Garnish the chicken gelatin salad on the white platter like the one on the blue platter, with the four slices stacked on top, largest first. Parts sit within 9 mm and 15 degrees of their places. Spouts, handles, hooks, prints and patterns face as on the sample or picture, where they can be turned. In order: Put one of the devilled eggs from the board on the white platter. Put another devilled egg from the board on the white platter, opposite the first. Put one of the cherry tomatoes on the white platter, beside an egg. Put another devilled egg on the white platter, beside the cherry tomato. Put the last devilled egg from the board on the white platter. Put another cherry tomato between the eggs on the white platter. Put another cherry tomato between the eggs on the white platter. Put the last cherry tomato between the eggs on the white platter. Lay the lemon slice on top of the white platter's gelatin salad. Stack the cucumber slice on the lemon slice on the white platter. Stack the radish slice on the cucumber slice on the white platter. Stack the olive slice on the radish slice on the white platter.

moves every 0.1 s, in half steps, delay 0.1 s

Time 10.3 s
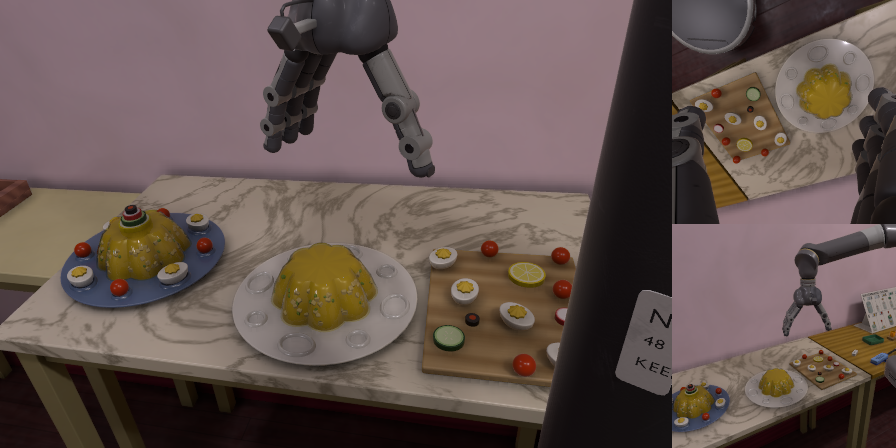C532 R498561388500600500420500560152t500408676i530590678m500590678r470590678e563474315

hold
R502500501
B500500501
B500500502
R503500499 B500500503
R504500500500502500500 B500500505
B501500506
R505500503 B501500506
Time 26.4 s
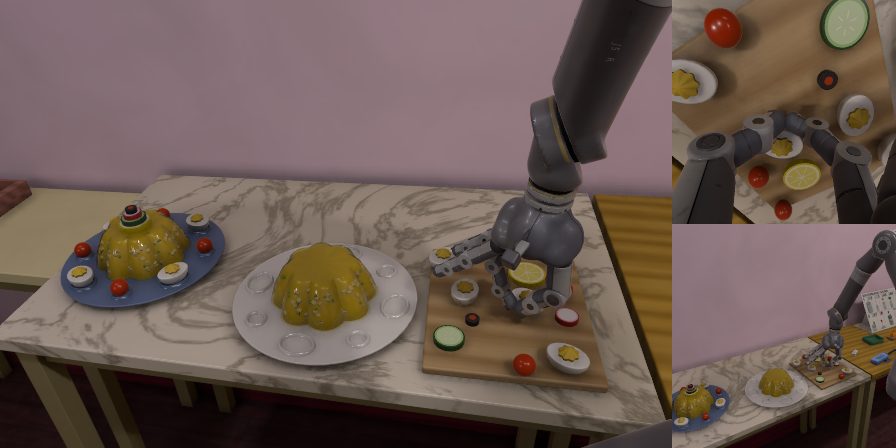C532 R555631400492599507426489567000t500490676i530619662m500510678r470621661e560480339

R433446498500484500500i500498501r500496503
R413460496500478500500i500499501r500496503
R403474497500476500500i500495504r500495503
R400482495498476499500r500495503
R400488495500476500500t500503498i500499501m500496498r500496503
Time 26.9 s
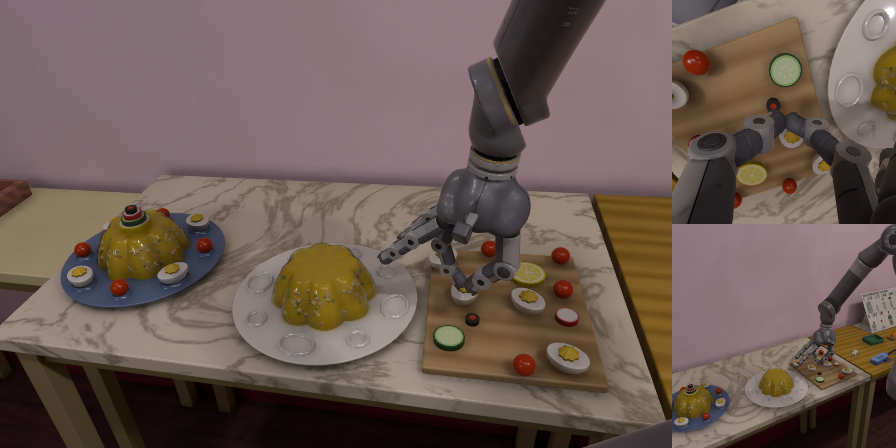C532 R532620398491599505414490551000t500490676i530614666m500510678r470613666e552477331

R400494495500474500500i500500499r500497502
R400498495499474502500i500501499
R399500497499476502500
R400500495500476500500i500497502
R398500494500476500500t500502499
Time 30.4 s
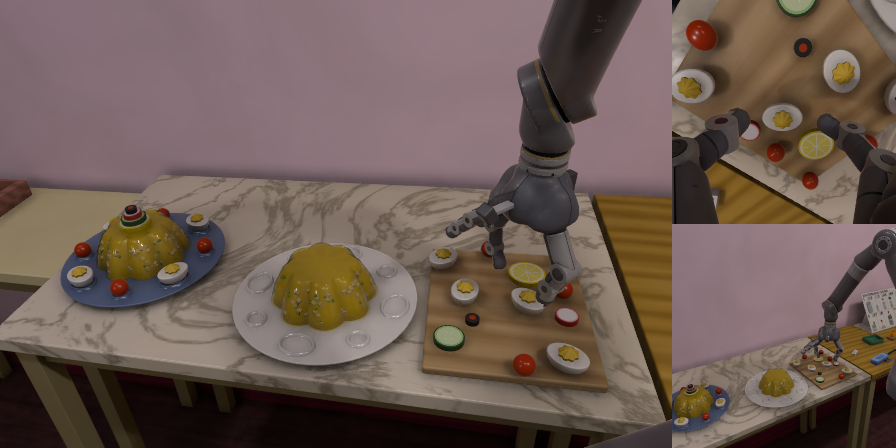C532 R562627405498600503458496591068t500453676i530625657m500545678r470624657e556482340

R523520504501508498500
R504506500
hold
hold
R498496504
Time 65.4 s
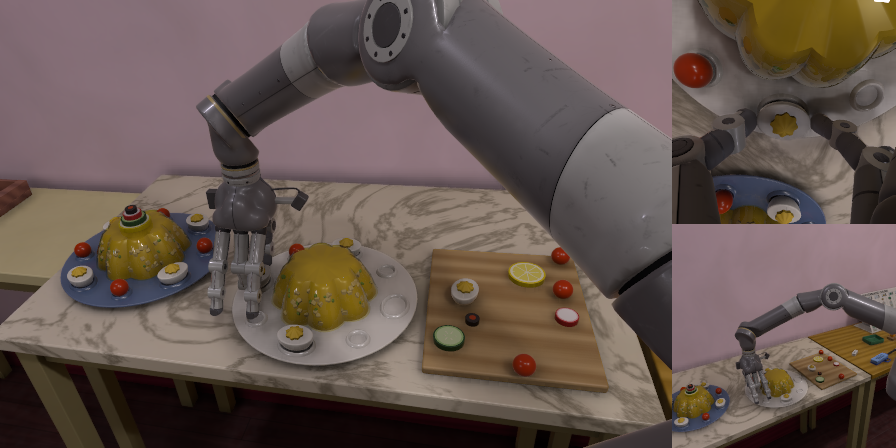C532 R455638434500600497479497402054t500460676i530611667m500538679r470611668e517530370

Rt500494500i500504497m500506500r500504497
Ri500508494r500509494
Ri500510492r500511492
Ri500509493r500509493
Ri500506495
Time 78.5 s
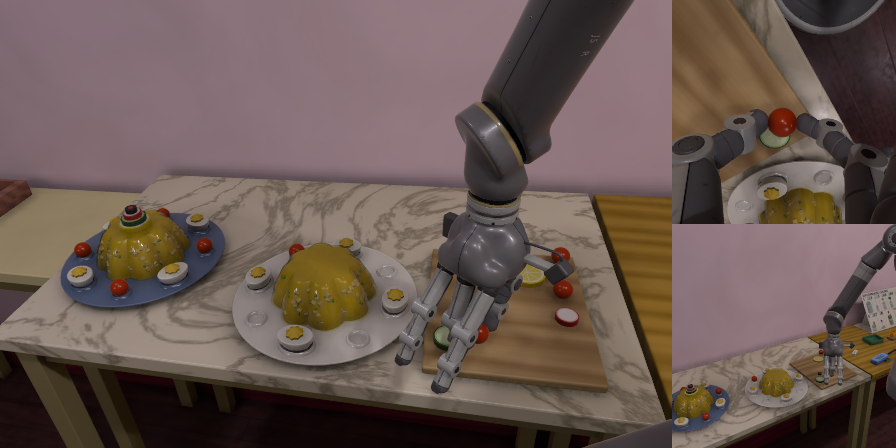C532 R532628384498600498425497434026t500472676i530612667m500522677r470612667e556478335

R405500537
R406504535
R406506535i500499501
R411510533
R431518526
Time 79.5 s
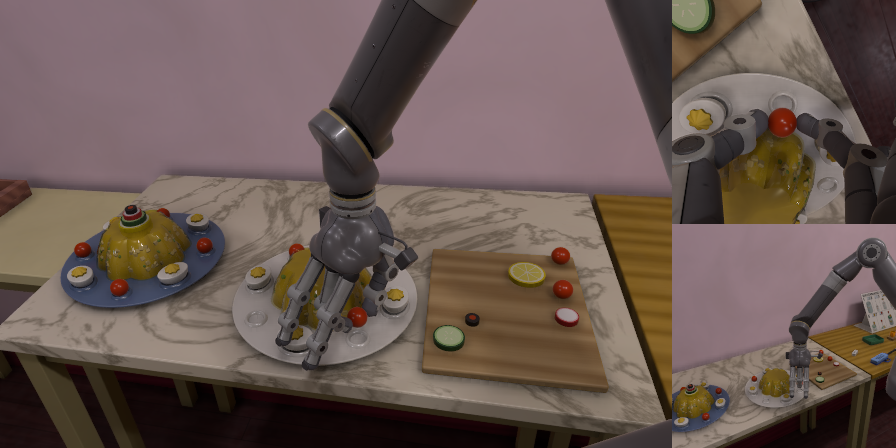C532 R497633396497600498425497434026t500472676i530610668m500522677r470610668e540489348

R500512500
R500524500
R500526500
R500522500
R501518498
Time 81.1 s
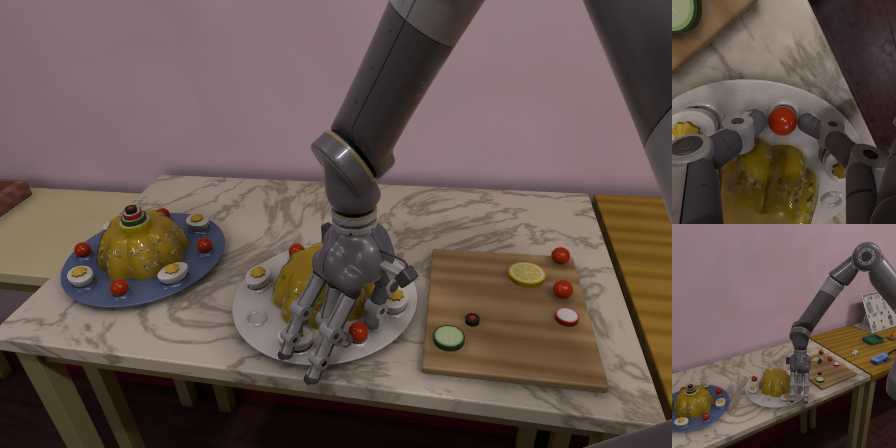C532 R497639396497600498425496434032t500470676i530610668m500525678r470610668e538492351

Rt500498500i500511492r500509494
Ri500510492m500503500r500508494
Rr500507495
Ri500503497
Ri500502498
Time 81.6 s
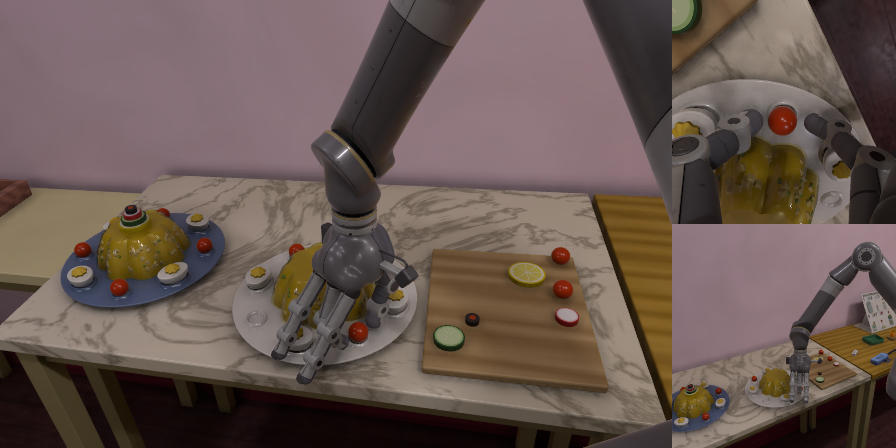C532 R497639396497600498425496434042t500466676i530623659m500532678r470623659e538492351

R500488500r500501499
R500472500
R517456502500504500500
R545448509497514501500
R574454515497522501500
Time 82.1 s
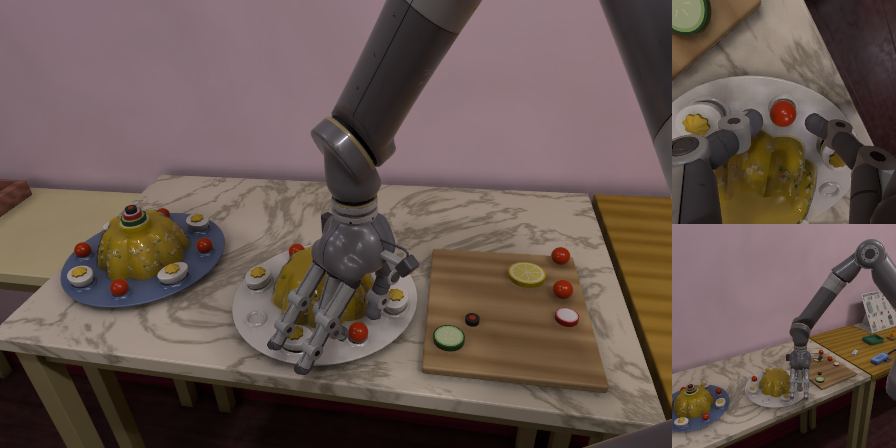C532 R498634397497600498424497435042t500466676i530624657m500532678r470624657e541489348

R592468519498526504500
R600480521498528504500
R602488522497530501500
R604494523499530502500
R605498521498530504500
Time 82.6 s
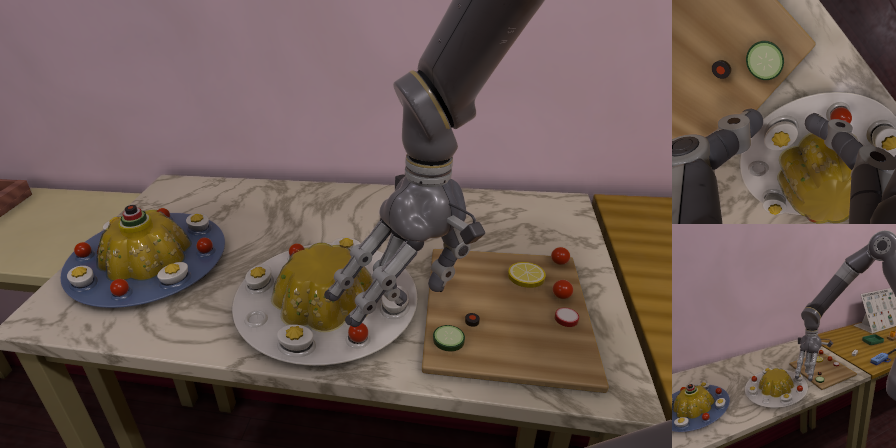C532 R526625403494600497409493459042t500466676i530624657m500532678r470625657e557483343

R605498521498530504500
R604500523499530502500
R605502521499530502500
R603504520499530502500
R605506521499530502500
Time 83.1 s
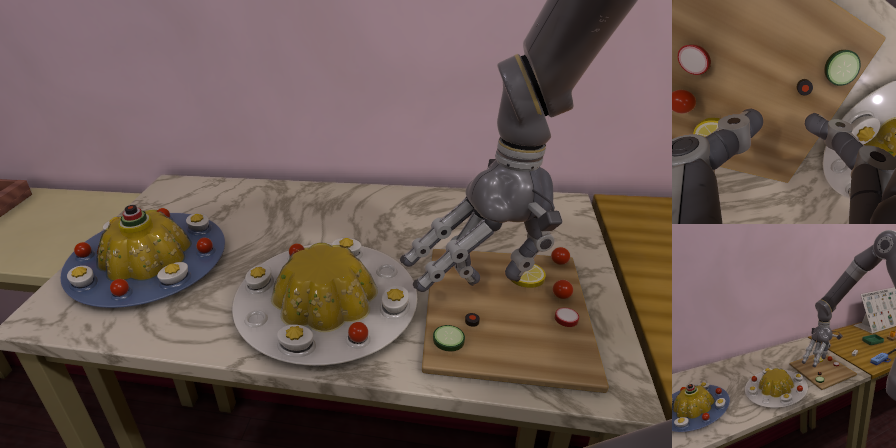C532 R555625409490599498401490487042t500466676i530624657m500532678r470625657e569484343

R602508522501530503500e534512512
R591512520502526501500
R568520512500520500500
R543520510500512500500
R519510503
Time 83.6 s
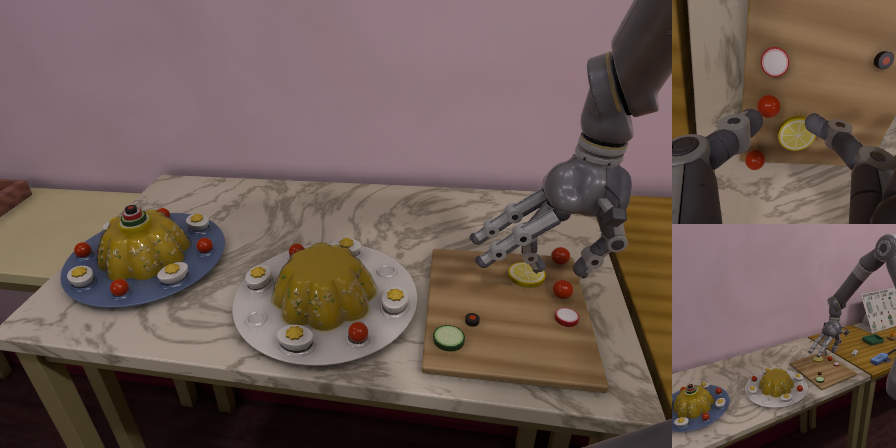C532 R579629414488599501401488511042t500466676i530624657m500532678r470625657e577488347

hold
hold
hold
R499516502
R497530501
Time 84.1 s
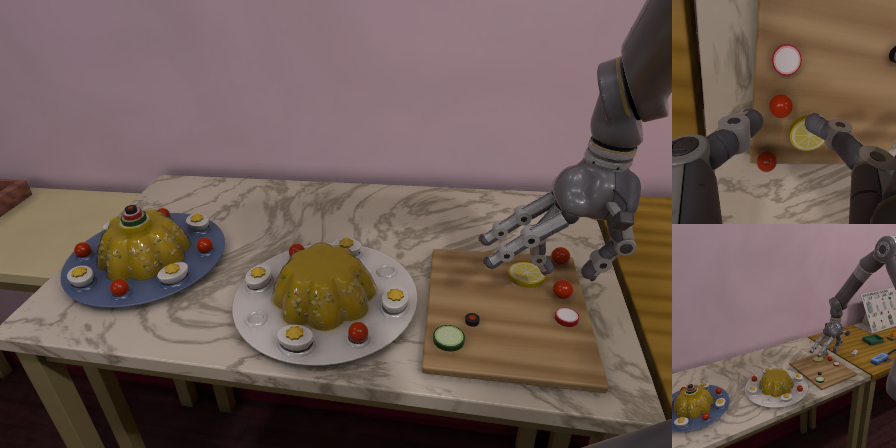C532 R580630414488599501401488512042t500466676i530624657m500532678r470625657e578489348

R497536501
R498532499
R500524500
R500514500
R500506500
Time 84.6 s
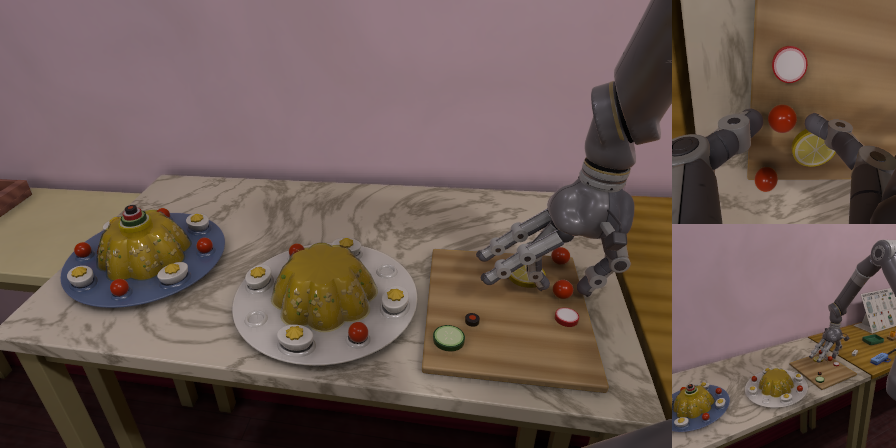C532 R580638414488599501401488512042t500466676i530624657m500532678r470625657e579492352

hold
hold
hold
Rt500504500m500496500
Rt500505500
Rt500505500m500496500
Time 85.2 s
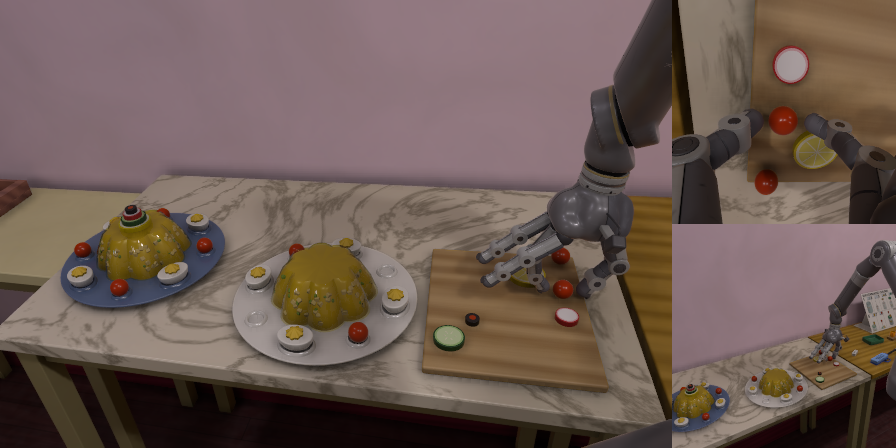C532 R580639414488599501401488512037t500469676i530624657m500529678r470625657e579493352

Rt500505500m500496500
Rt500505500m500496500
Rt500505500m500496500
Rt500505500m500496500
Rt500501500m500499500
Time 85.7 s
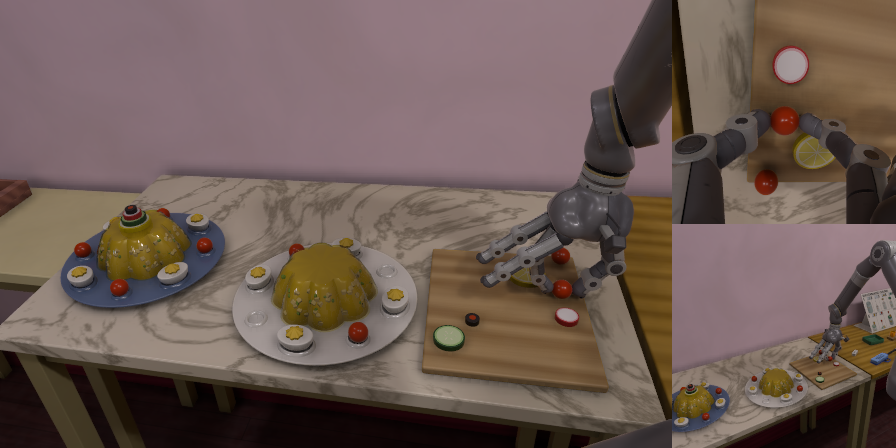C532 R580639414488599501401488512027t500475676i530624657m500525678r470625657e579493352

Rt500502499i500497503m500496499r500497503
Ri500493506r500493506
R500498500t500503499m500494499
R497482501500502500500i500494505
R489466503500504500500i500494504m500495499r500495503
R461460513500510500500r500495503
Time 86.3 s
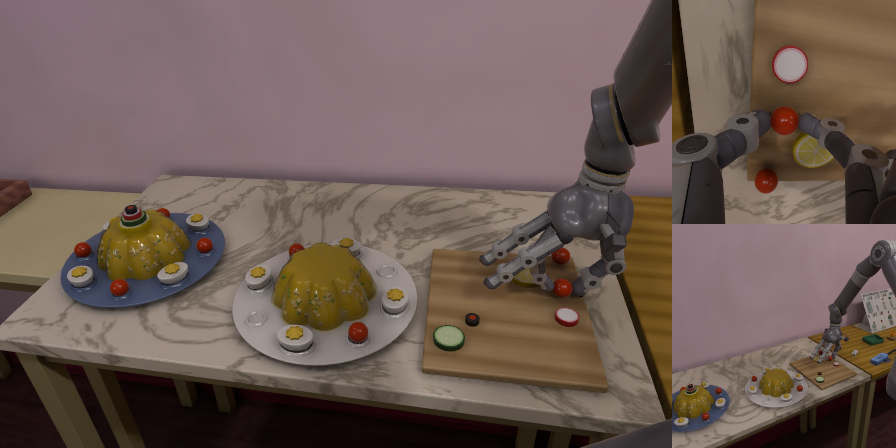C532 R579636414488599501402488513026t500475676i530617663m500524678r470618663e578491350

R433464523500518500500i500496503r500495504
R413472530500522500500i500497502r500496503
R405480532500524500500
R405488532500524500500
R405492532500526500500
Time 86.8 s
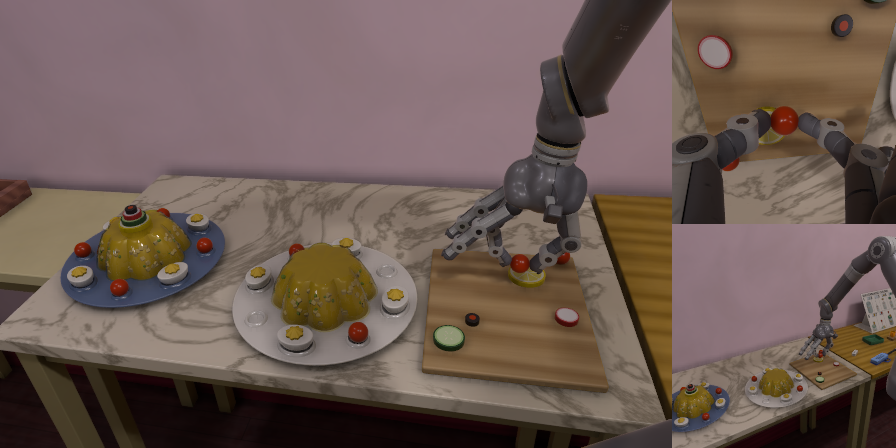C532 R558628421489599504406488531026t500475676i530611668m500524678r470611668e564488350

R402496533500526500500
R402500533500524500500
R402504533502524501500
R403504531502526501500
R404506530502526501500
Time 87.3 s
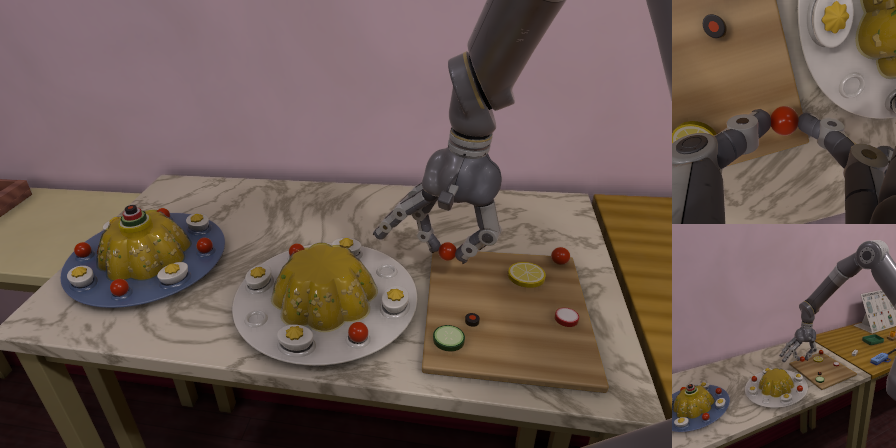C532 R531628430490599506416488554026t500475676i530611668m500524678r470610668e547493355

R410510531502524501500
R430516523500518500500
R455520516500512500500
R480512507
R496502503
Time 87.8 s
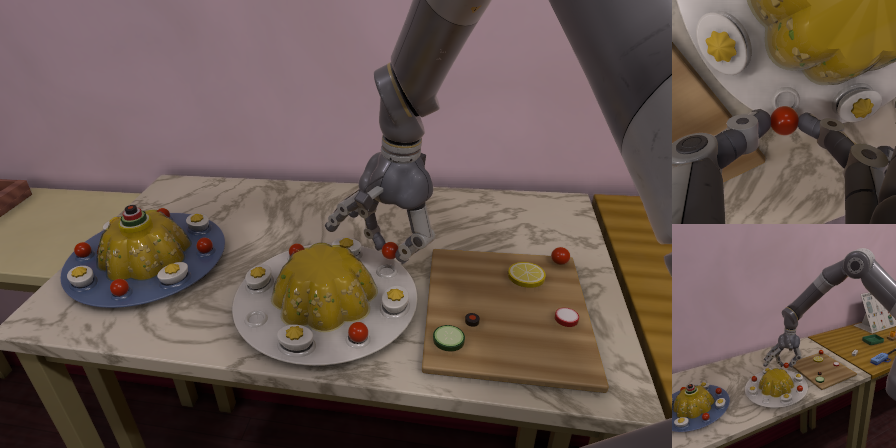C532 R512632437491599508427489568026t500475676i530611668m500524678r470610668e536499358

R501500498
hold
R500502500
R500512500
R500522500
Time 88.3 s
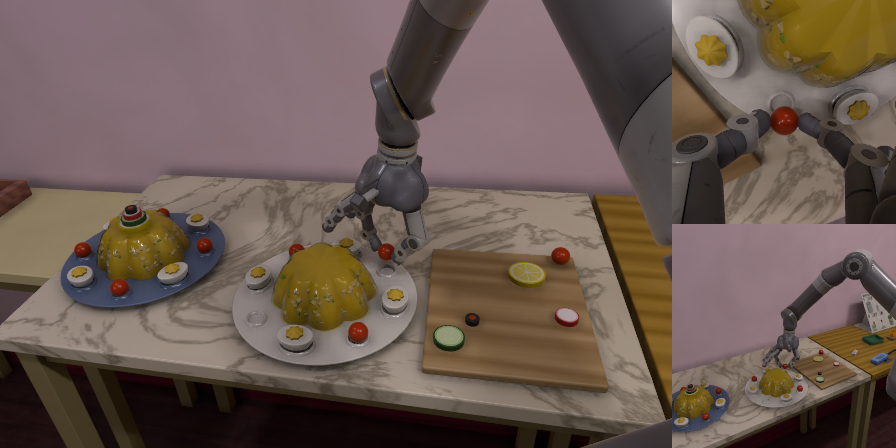C532 R512632437491599508427488568026t500475676i530611668m500524678r470610668e536500359

R500528500
R500524500
R500518500
R500510500
R500504500
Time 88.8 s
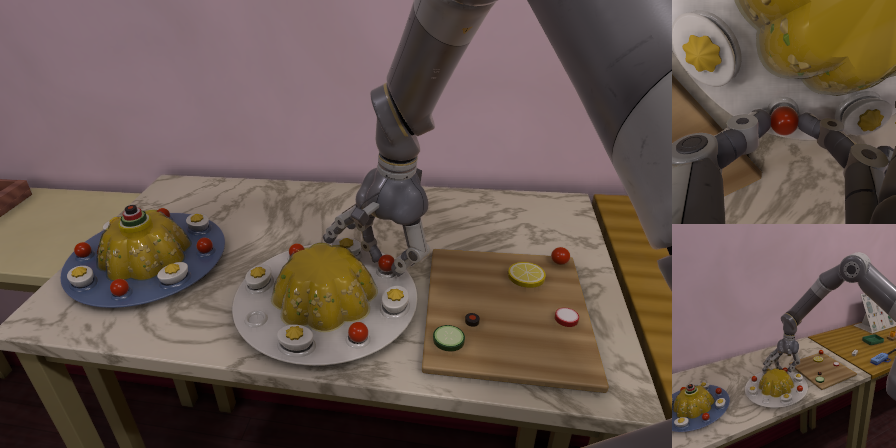C532 R512639437491599508427488568026t500475676i530611668m500524678r470610668e536503361

hold
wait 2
Rt500502500m500498499
Rt500499500m500499500
Rt500498500m500502500
Rt500497500m500503500
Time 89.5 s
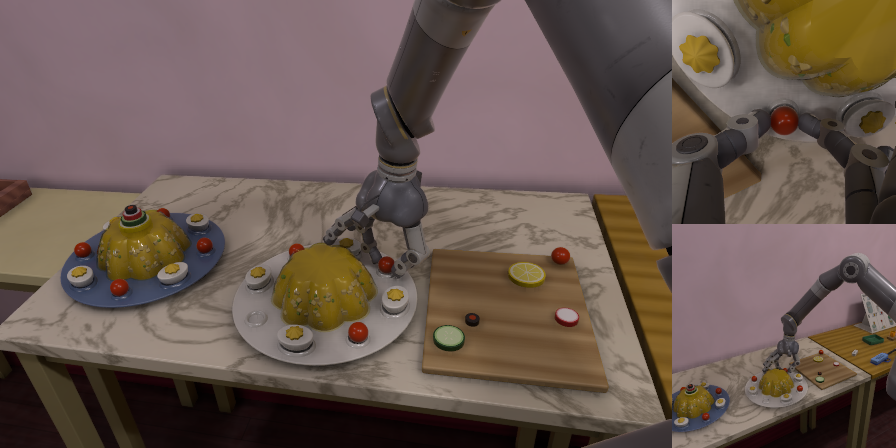C532 R512639437491599508427488567027t500474676i530611668m500524678r470610668e536503361

Rt500496500m500504500
Rt500493500i500504497m500506500r500504497
Ri500509494r500509494
Ri500511492r500511492
Ri500509493r500509493
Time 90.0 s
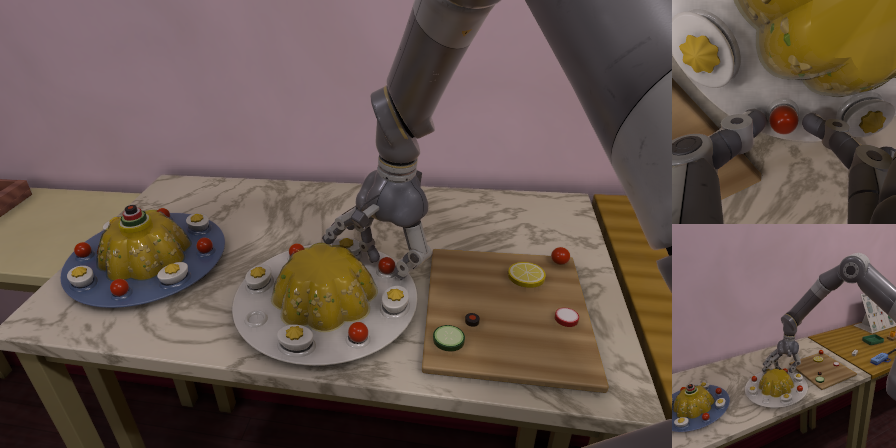C532 R512639437491599508427488567040t500467676i530617663m500531678r470617664e536503361

Ri500505496r500505496
Ri500504496r500504497e492500498
R500498500
R500488500i500502498
R504472500
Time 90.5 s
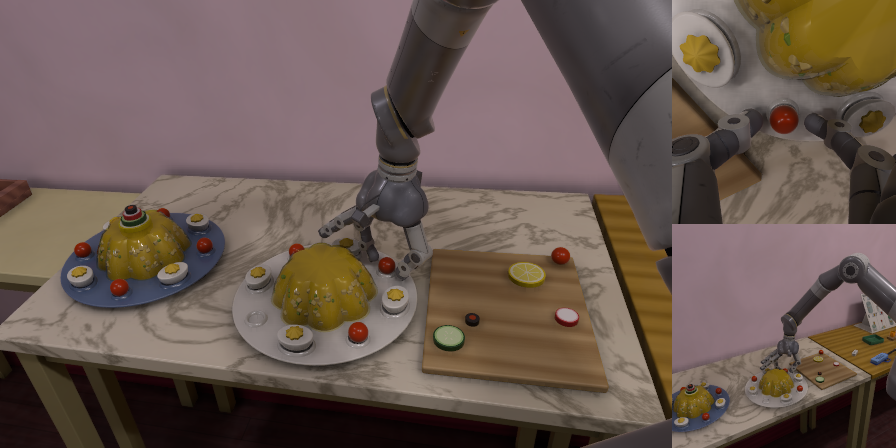C532 R512638437491599508427488568042t500466676i530624657m500531678r470624658e535502361

R523460499
R556454498498500499500
R584456500
R600468500497500496500
R603480499
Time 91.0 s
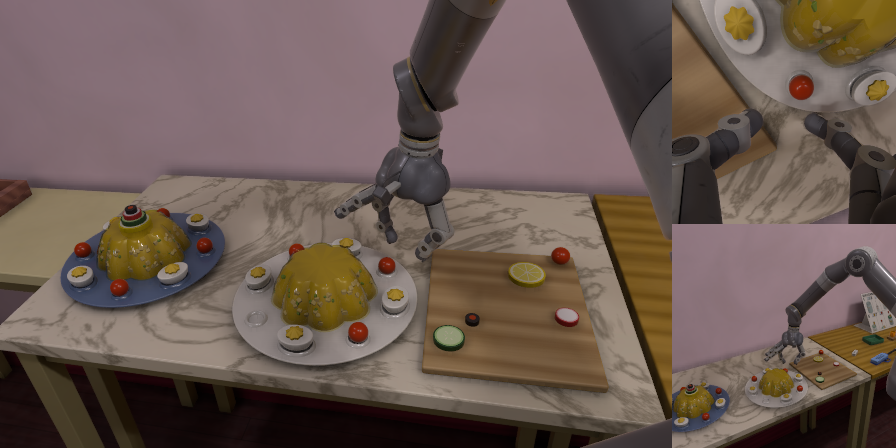C532 R526627437492599508427489567042t500466676i530625657m500531678r470624658e544495356

R603488499496502498500
R606494499495500497500
R607496500
R606500499497500496500
R606502499497502496500
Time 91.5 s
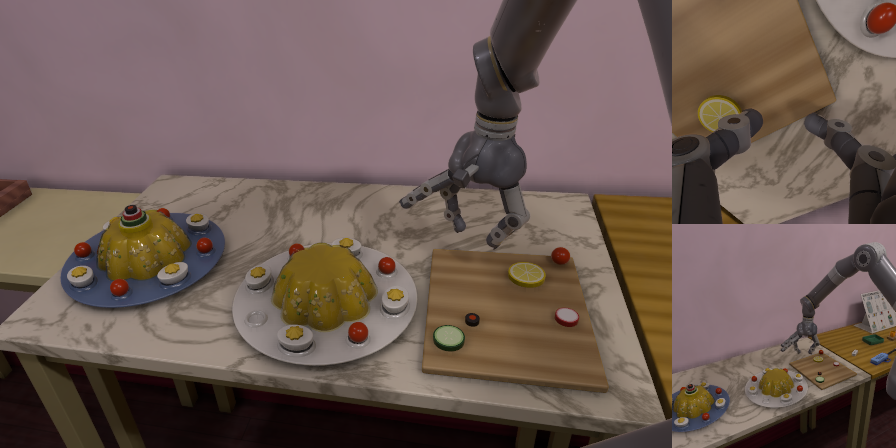C532 R555625437494600505427492568042t500466676i530625657m500531678r470624658e557494357

R605506500497502496500
R605508500497500496500
R592514498
R572520498499500497500
R543518501499500497500
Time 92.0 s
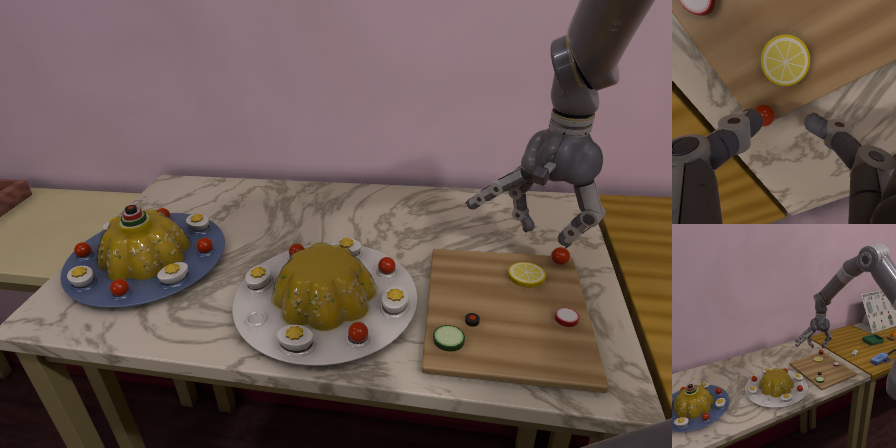C532 R583628436496600503427495568042t500466676i530625657m500531678r470624658e568497360

R516510500
hold
hold
hold
R500516500
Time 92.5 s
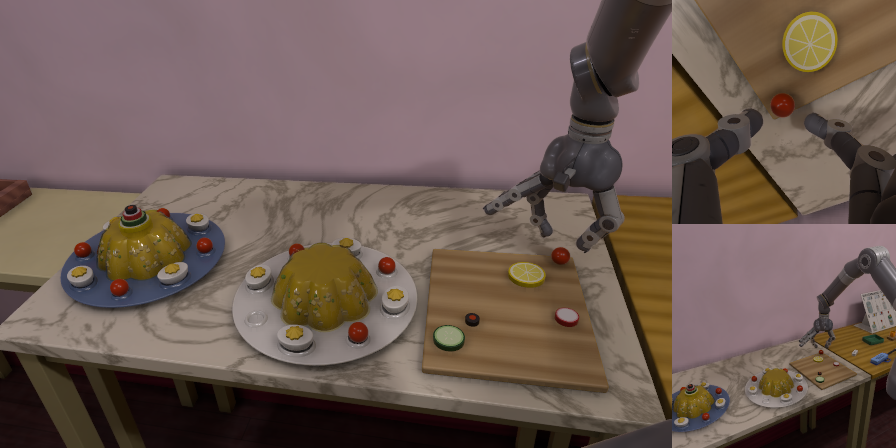C532 R587629436497600502427496568042t500466676i530625657m500531678r470624658e569498360

R500532500
R500538500
R498534499e496518516
R498524499
R500516500
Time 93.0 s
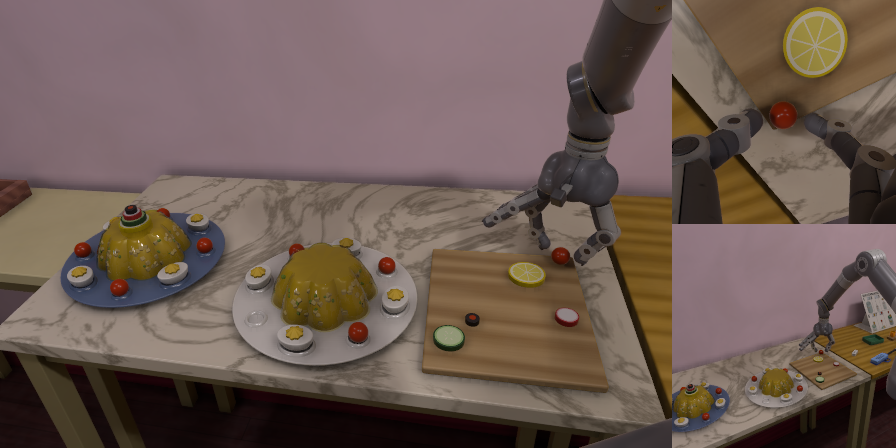C532 R587638436497600502427497568042t500466676i530625657m500531678r470624658e569503364

hold
R500502500
hold
hold
Rt500505500m500495500
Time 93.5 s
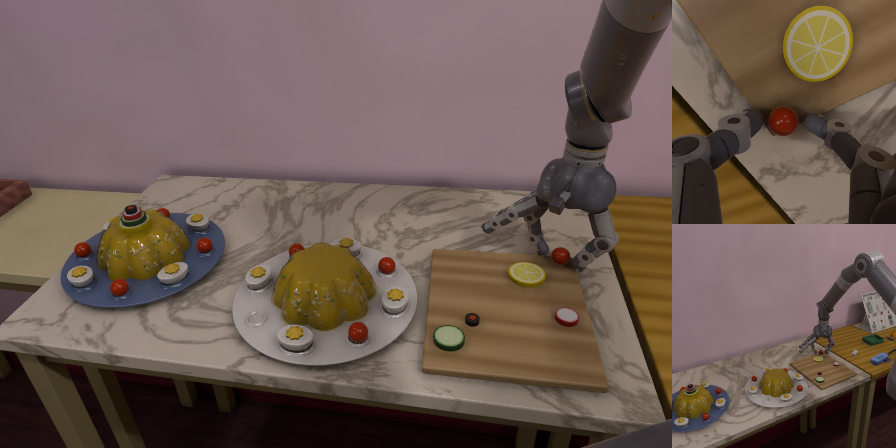C532 R587639436497600502427496568042t500466676i530625657m500531678r470624658e569503365

Rm500494500
Rt500506500
Rt500506500m500494500
Rt500505500m500494500
Rt500505500m500494500
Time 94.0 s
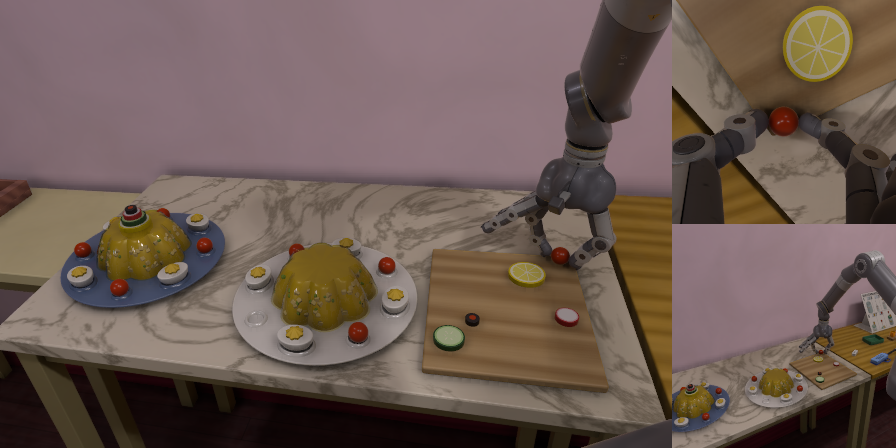C532 R587639436497600503427496568028t500473676i530625657m500524679r470624658e569503365

Rt500502499i500499501m500496498
Rt500503499i500494505m500495498r500498502
R500496500i500493506r500496504
R500482500i500493506r500495504
R498464499i500492506r500496504
R484442496r500496503
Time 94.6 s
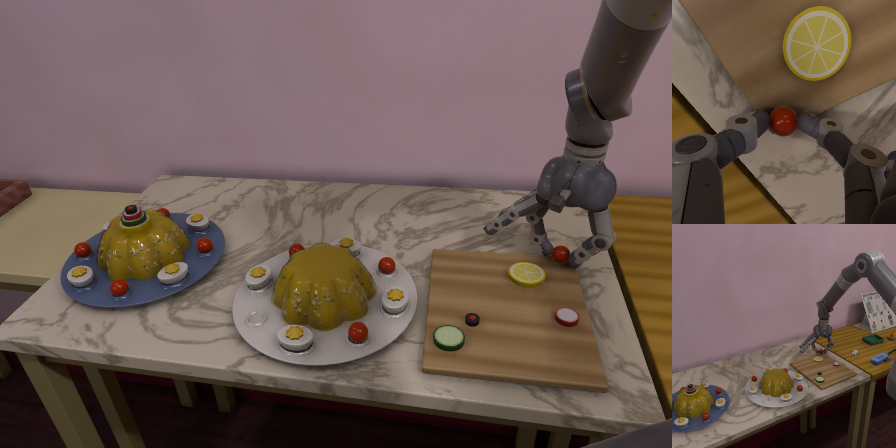C532 R587637436498600503427496568027t500473676i530619662m500523678r470620661e569502364

R465430492
R440434488i500497502r500498501
R422446485
R409458482
R407468483
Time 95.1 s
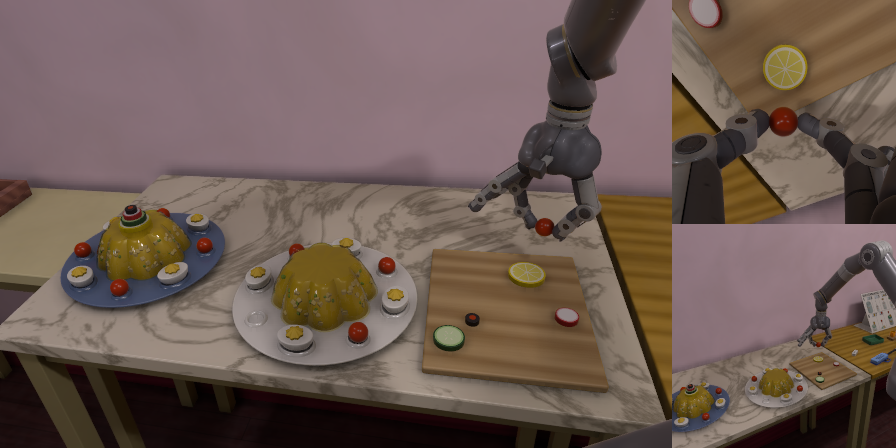C532 R572620433498600503427496568027t500473676i530612667m500523678r470611668e560490353

R405476482
R403480481
R400484482
R401488480
R403492481
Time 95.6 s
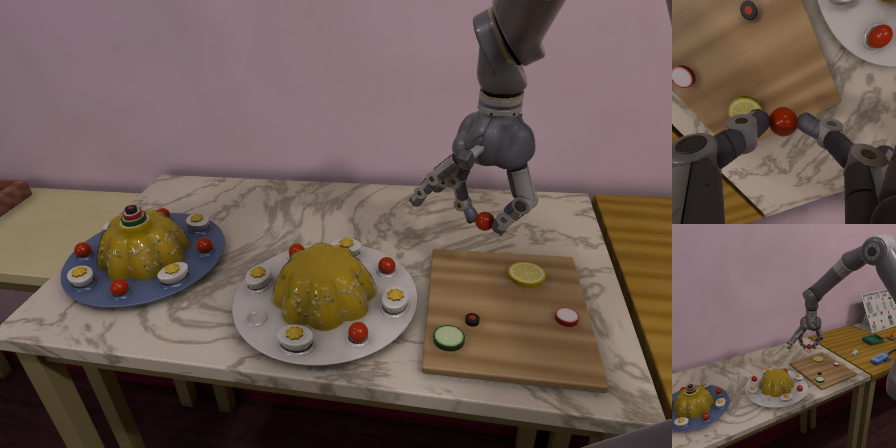C532 R545614428498600503427496568027t500473676i530611667m500523678r470611668e549486346

R402494483
R400498482
R401500480
R401500480
R403500481
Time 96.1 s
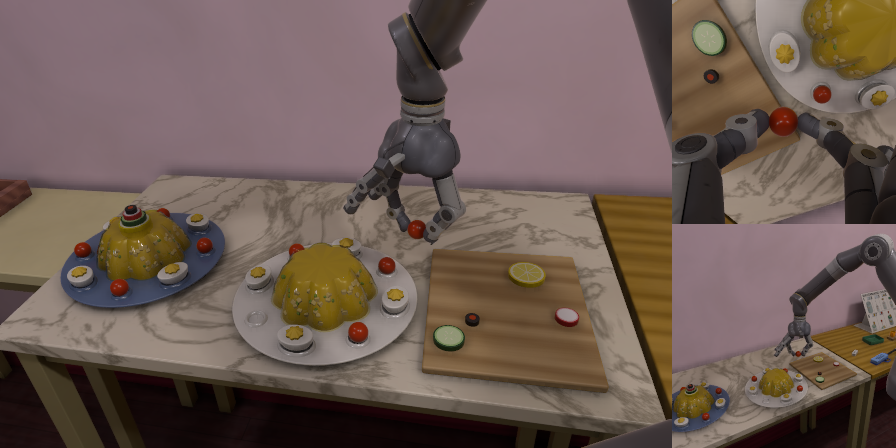C532 R517613422498600502427497568027t500473676i530611667m500523678r470611668e538486343

R400500482
R400500482
R401500480e454512493
R403500481e452516492
R401502480
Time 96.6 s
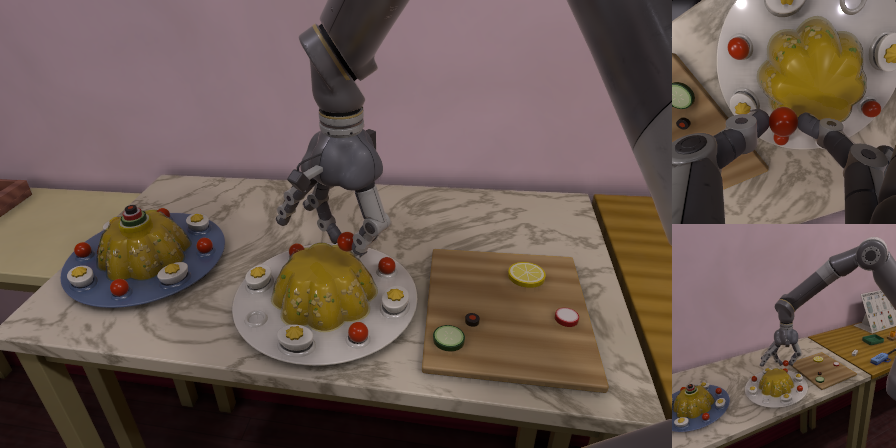C532 R492613418498600502427497568027t500473676i530611667m500523678r470611668e528488342

R403510481
R407522483
R411536483
R424554486
R440566488
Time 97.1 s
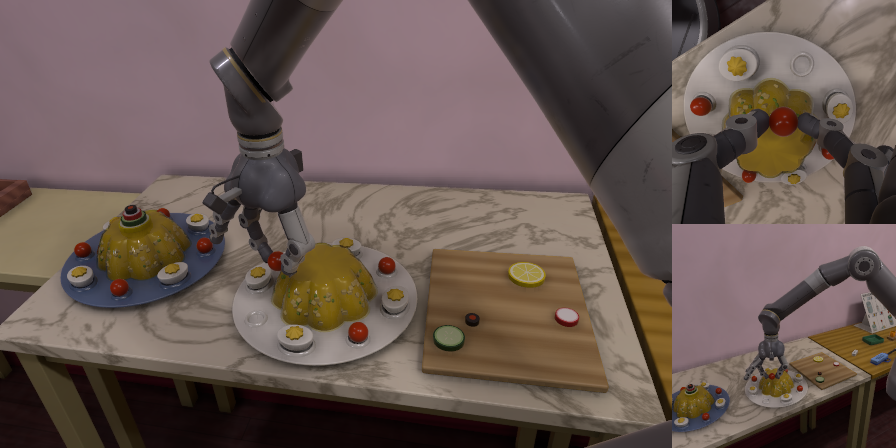C532 R463619412498600502427497568027t500473676i530611667m500523678r470611668e512498343

R464564494
R486552497
R496528498501500503500
R500508500
hold
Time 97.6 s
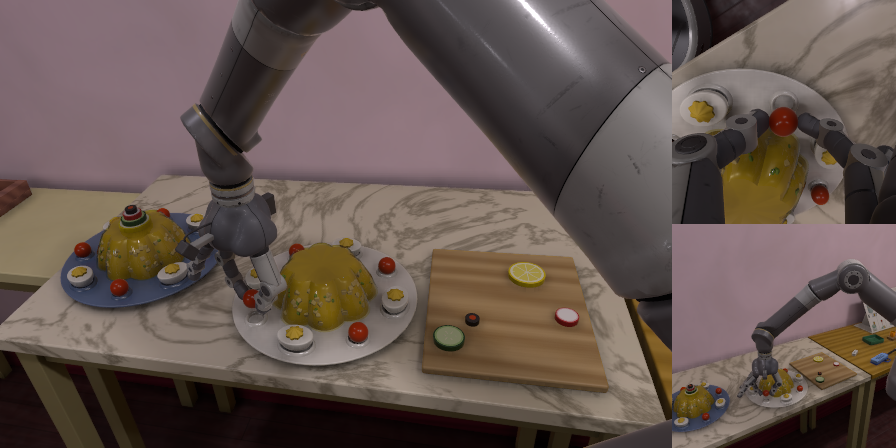C532 R456633410497600502427497568027t500473676i530611667m500523678r470611668e507505346

hold
R500512500
R500524500
R499528502
R499522502
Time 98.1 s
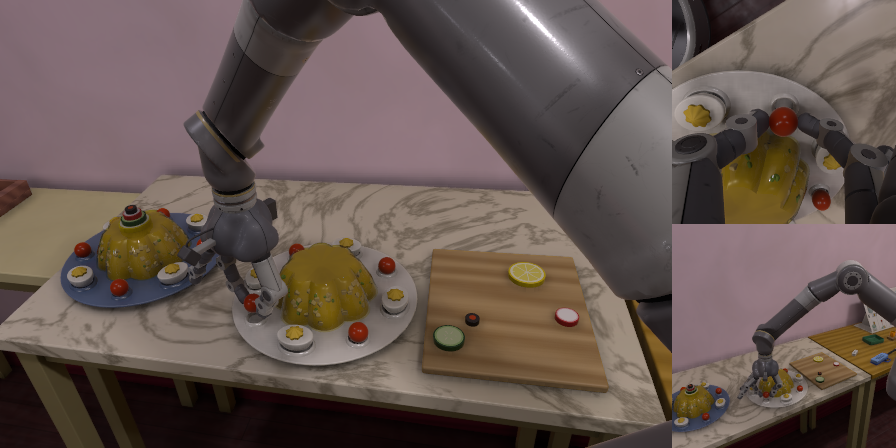C532 R456636411497600502427496568027t500473676i530611667m500523678r470611668e506507348

R501516498
R500510500
R500506500
hold
hold
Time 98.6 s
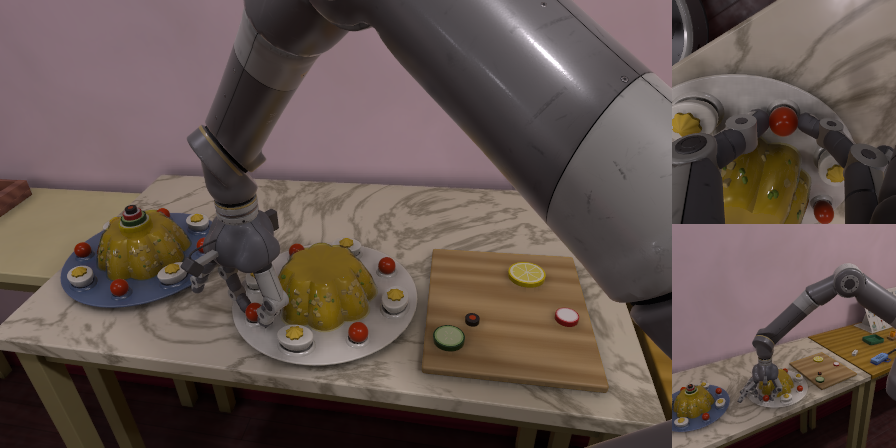C532 R456640411497600502427496568027t500473676i530611667m500523678r470611668e506508349

hold
Rt500502499m500498499r500503498
Rt500500501m500499500r500501500
Rt500498500m500502500
Rt500497500m500503500
Rt500496500m500504500r500498501
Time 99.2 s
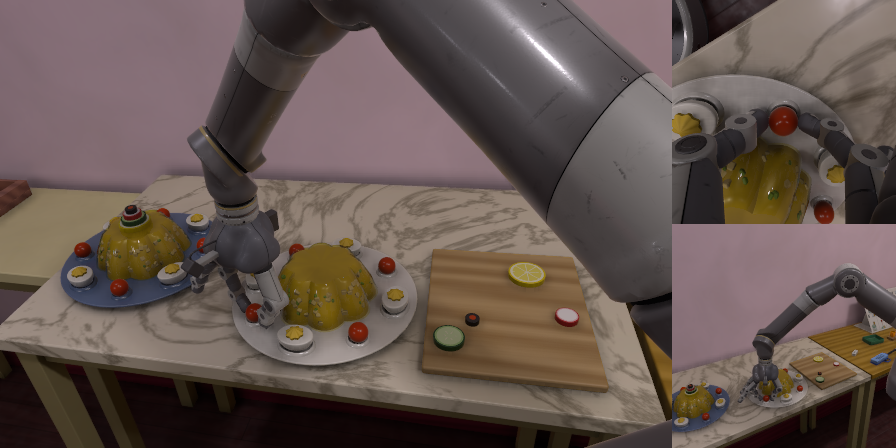C532 R456640411497600502427496568030t500472677i530611667m500525678r470611668e506508349

Rt500493500i500504497m500508500r500503498
Ri500508494r500509493
Ri500510492r500512491
Rt500498499i500509493r500510492
Ri500506495
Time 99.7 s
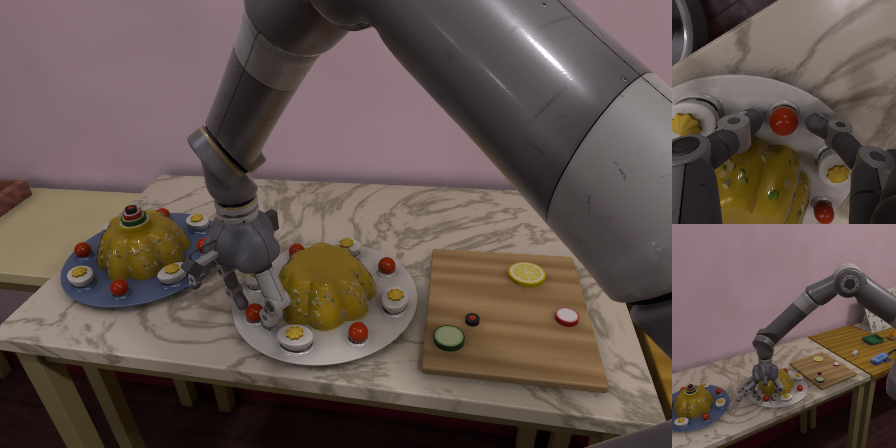C532 R456640411497600502427496568044t500465676i530621660m500533678r470621660e506508349

Ri500504497r500503497
R500498500r500502498
R500488500
R500472500r500504496
R508450502
R521430503
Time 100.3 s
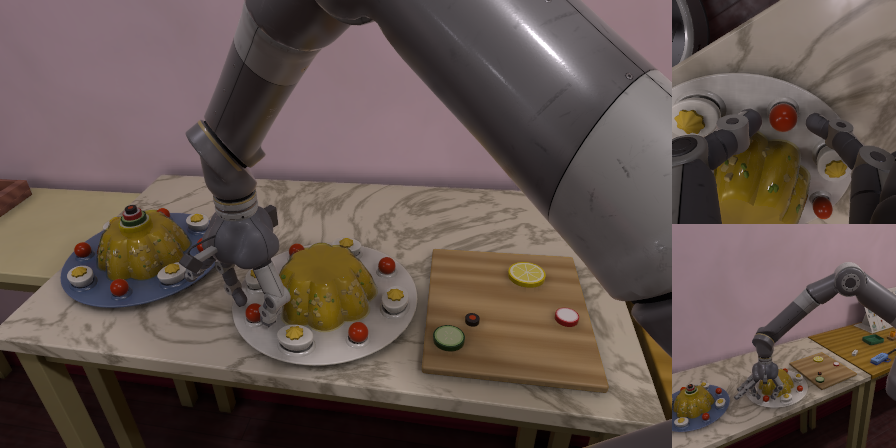C532 R456637411497600502427496568045t500465676i530625657m500533678r470622660e507507348

R545424504498504499500
R570432506498506499500
R587450511500506500500
R596468512500506500500
R602484510498506499500
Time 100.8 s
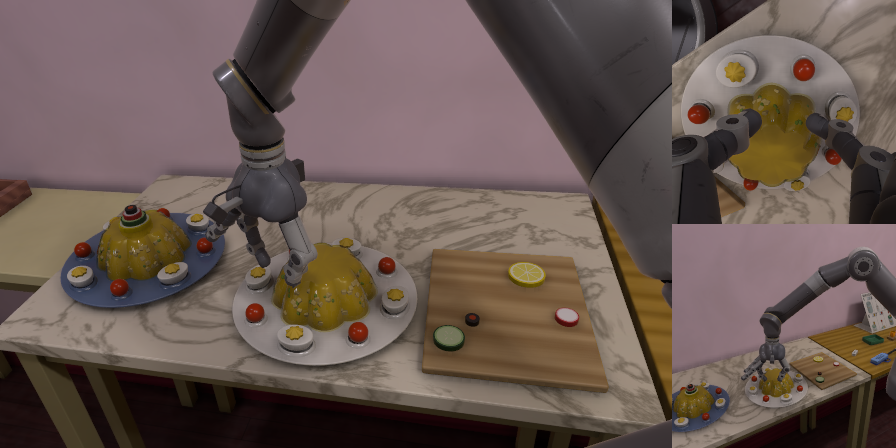C532 R473618413497600503429495571045t500465676i530625657m500533678r470622659e521492342

R603494511498506499500
R602498513499508497500
R602500513499508497500
R602500510500506500500
R603500511500506500500
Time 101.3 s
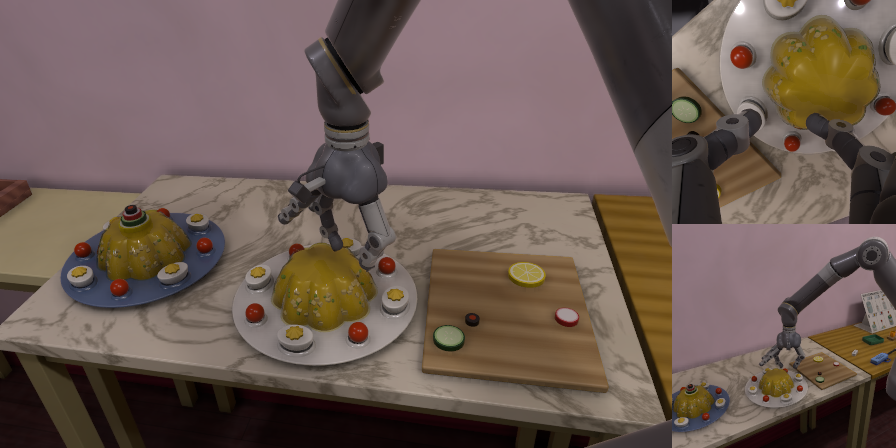C532 R499616416498600503434496575045t500465676i530625657m500533678r470622659e531487341

R605500512498508499500
R603504511498508499500e529494505
R602508513500506500500
R602510510501506498500
R602514510501508498500
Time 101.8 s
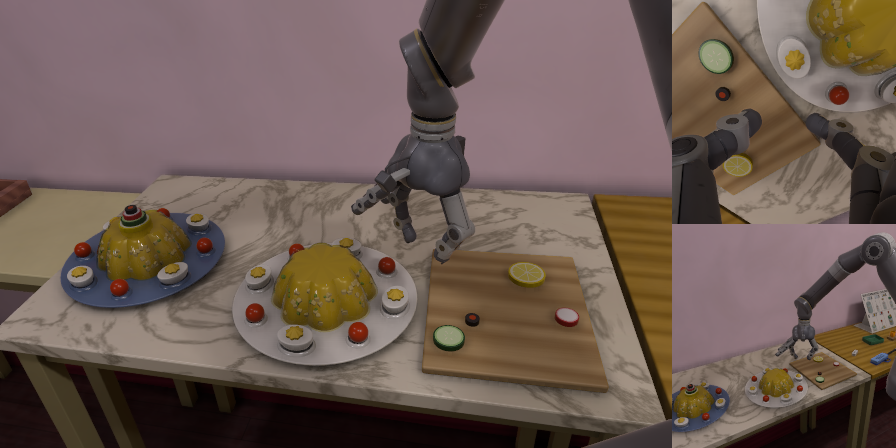C532 R531618419497600503439496579045t500465676i530625657m500533678r470622659e544485343

R601518512500508500500
R597528510498506499500
R594538511500506500500
R577546510
R550552505501504498500
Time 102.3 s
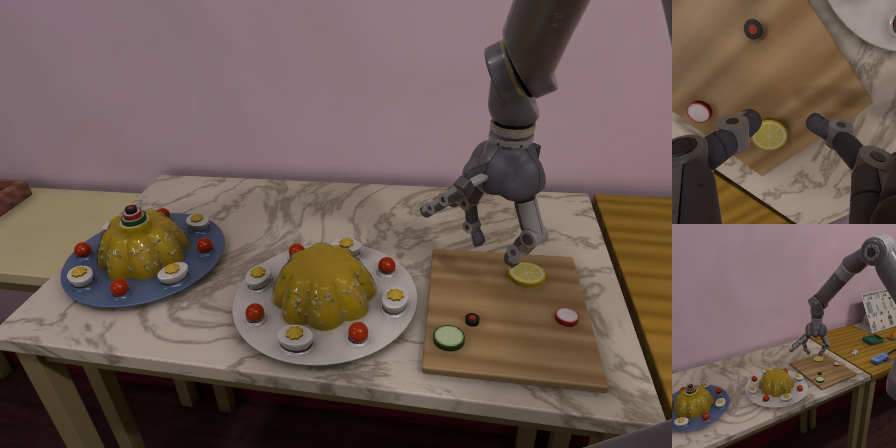C532 R558625422497600503444496583045t500465676i530625657m500533678r470622659e554489351

R523540504
R506518501
hold
hold
hold
